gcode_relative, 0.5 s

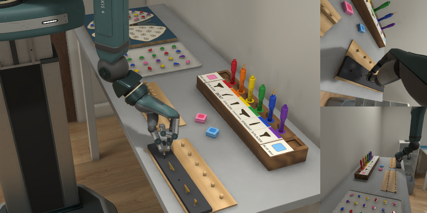R 425 315 52, 43 -10 -90, 33 94 6, 0, tips 15 39 124, 17 52 125, 7 43 66. Base. Camera 1246 5 747, -79 28 -55, 34 94 -1

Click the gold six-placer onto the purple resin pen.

G91 G1 X12.5 Y87.0 Z44.6 A0.3 B0.1 C5.6 S0.0
M100 (middle) 0.0 1.1 -1.9
